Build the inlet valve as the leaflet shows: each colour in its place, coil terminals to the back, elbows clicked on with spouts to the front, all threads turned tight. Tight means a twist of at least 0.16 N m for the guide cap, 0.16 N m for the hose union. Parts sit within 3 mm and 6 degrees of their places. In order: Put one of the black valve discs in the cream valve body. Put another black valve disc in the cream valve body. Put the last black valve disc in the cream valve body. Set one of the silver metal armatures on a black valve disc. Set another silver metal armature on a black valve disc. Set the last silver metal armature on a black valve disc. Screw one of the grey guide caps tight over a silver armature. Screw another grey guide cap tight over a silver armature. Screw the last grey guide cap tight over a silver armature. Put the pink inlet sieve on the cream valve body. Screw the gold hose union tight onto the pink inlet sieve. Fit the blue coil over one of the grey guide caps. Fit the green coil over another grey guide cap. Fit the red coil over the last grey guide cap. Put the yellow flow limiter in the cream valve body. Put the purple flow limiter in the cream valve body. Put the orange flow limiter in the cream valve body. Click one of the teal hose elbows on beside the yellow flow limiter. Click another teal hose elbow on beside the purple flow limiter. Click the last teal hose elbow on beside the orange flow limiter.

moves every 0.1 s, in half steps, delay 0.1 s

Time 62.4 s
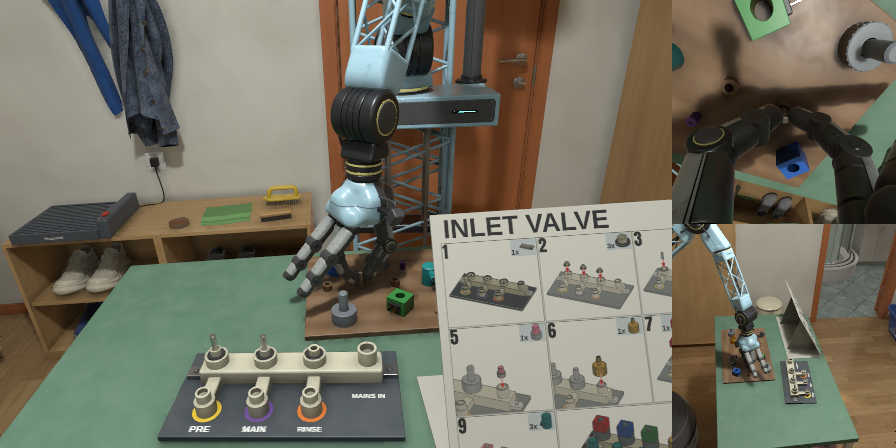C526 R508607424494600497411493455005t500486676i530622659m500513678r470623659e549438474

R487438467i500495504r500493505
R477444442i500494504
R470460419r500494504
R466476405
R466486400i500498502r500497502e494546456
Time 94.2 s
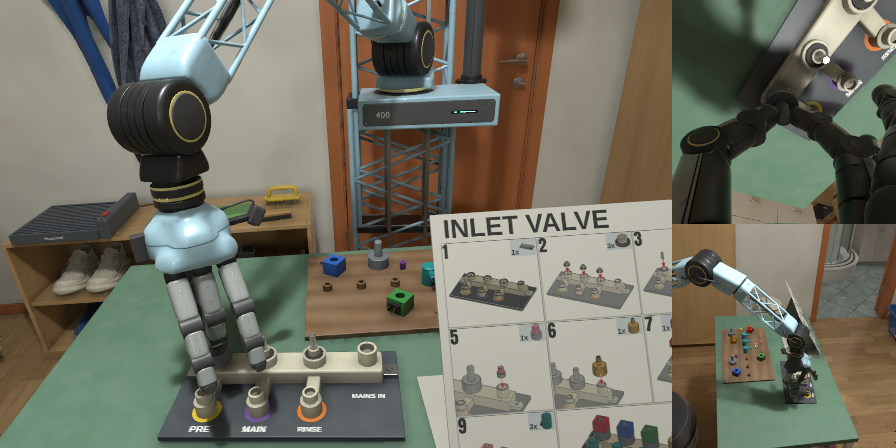C526 R455595372504600494541493409009t500482675i530595676m500514677r470598675e494468468

R502500499502590499500
R502500499503590500500
R502500499501588502500
R502500499500588500500
R502500499500588500500
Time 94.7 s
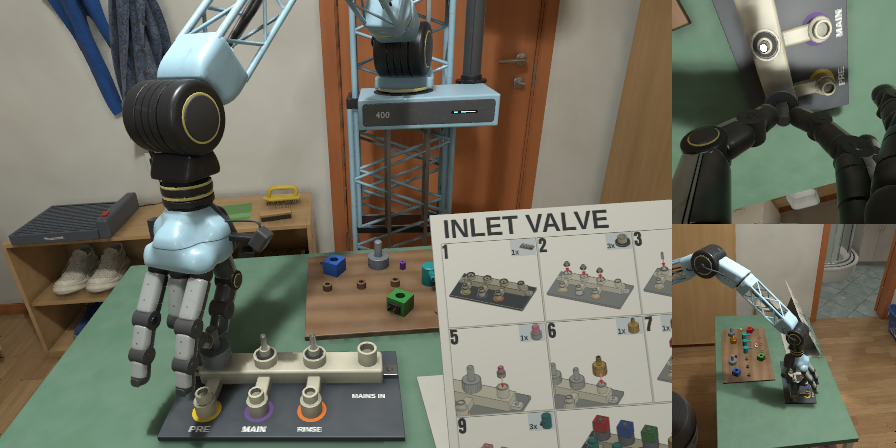C526 R455595372498600494458494409009t500482675i530595676m500514677r470598675e505466463

R500500500501588502500
R502502499501586502500
R502502499502586499500
R500500500502588499500
R499502498501588502500
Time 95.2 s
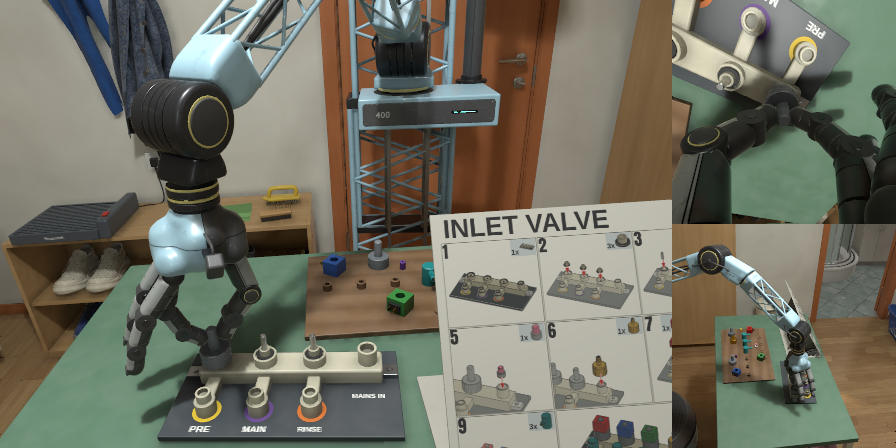C526 R455595372494600498405494470009t500482675i530595676m500514677r470598675e516470457

R500502500501586502500
R500502500500586500500
R500502500502588499500
R500502500502588499500
R500502500501588502500
